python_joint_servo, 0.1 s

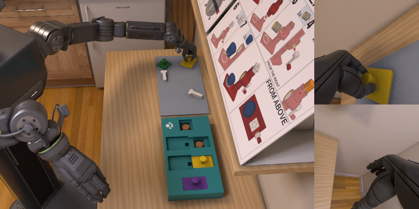R joints 140 40 -119 100 97 -68 56, 544 -164 414, 0 0 -100, 100 0 0, 81, tips 13 -10 103, 18 89 104, 3 90 105, -11 90 102, -24 88 86. L joints -3 63 13 60 49 -49 24, 395 730 31, 0 0 -100, -64 -77 0, 6, tips 13 -27 104, 13 -53 105, 6 -37 56, -8 -33 51, -18 -33 46. Torso joints 806. Base. Camera 857 -400 1093, -32 57 -76, 87 49 0
right.servo_j([2.447, 0.699, -2.080, 1.750, 1.690, -1.190, 0.982])
right.gripper.move(0.081)
right.move_thumb(0.013, -0.010, 0.103)
right.move_index(0.018, 0.089, 0.104)
right.move_middle(0.003, 0.090, 0.105)
right.move_ring(-0.011, 0.090, 0.102)
right.move_little(-0.024, 0.088, 0.086)
left.servo_j([-0.056, 1.104, 0.219, 1.049, 0.847, -0.859, 0.414])
left.gripper.move(0.006)
left.move_thumb(0.013, -0.027, 0.104)
left.move_index(0.013, -0.053, 0.105)
left.move_middle(0.006, -0.037, 0.056)
left.move_ring(-0.008, -0.033, 0.051)
left.move_little(-0.018, -0.033, 0.046)
torso.move(0.806)
base.move(0.000, 0.000, 0.000)

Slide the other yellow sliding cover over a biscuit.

left.servo_j([-0.110, 1.118, 0.261, 1.105, 0.858, -0.873, 0.427])
left.gripper.move(0.000)
left.move_thumb(0.013, -0.033, 0.103)
left.move_index(0.014, -0.047, 0.103)
left.move_middle(0.006, -0.037, 0.055)
left.move_ring(-0.008, -0.034, 0.050)
left.move_little(-0.018, -0.034, 0.046)
